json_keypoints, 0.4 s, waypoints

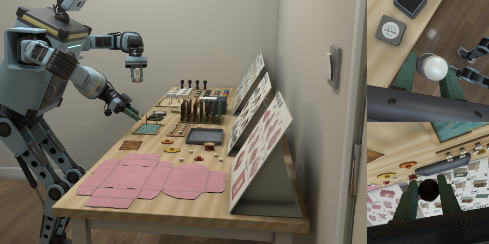R 526 -246 85, 84 -13 -53, 19 98 4, 29. L 419 199 177, 15 -45 -88, -94 -33 0, 32. Base. Camera 965 -2098 533, -13 96 -24, 99 13 0
{"right": {"points": [425.3, -230.4, 148.6, 521.3, -270.4, 83.9, 530.3, -222.5, 86.0]}, "left": {"points": [400.7, 252.3, 282.6, 394.8, 190.2, 176.9, 443.6, 207.4, 176.7]}, "base": [0.0, 0.0, 0.000]}

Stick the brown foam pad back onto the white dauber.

{"right": {"points": [414.0, -261.4, 86.5, 520.6, -293.9, 35.8, 524.2, -245.9, 35.5]}, "left": {"points": [401.2, 252.9, 282.0, 398.0, 191.8, 176.3, 441.1, 206.7, 176.2]}, "base": [0.0, 0.1, 0.000]}
